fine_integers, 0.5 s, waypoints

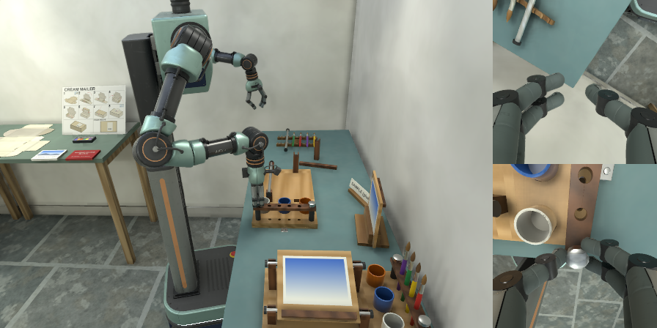R 228 -316 100, 0 0 -100, -11 -99 0, 15, tips 0 -16 145, 12 14 145, -12 17 146. L 373 423 192, 15 3 -99, -97 -21 -15, 22, tips 0 20 146, 12 -19 147, -12 -19 146. Base. Camera 83 -1252 767, 11 87 -48, 99 -16 -6
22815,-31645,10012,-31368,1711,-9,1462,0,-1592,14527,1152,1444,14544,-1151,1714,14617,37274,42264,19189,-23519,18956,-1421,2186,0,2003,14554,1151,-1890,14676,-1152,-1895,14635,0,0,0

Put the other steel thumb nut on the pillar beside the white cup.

22882,-31870,10138,-27449,15243,-36,40,0,-491,14137,1151,957,14376,-1152,736,14288,37195,42189,19246,-23519,18956,-1420,2083,0,1977,14572,1152,-1798,14622,-1152,-1906,14630,-16,12,3
